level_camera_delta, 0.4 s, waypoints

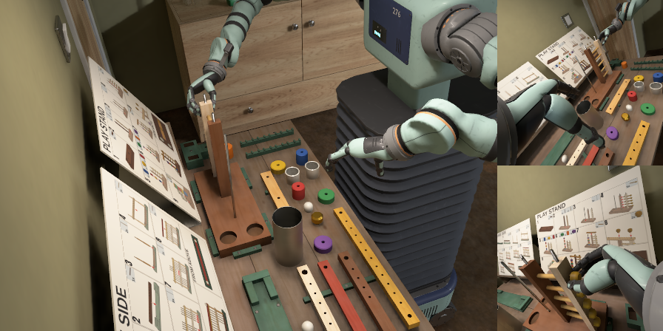R -169 649 1013, 25 41 -88, -96 0 -27, 18, tips 13 24 105, 18 55 105, 3 54 106. L 158 620 708, -11 95 29, 97 16 -17, 81, tips 13 10 103, 18 -89 104, 3 -90 105. Base. Camera 882, -6 64 77, 100 9 0

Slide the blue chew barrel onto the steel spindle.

R492500513503499500510t500495500i500505500m500505500 L500500500 B500500500
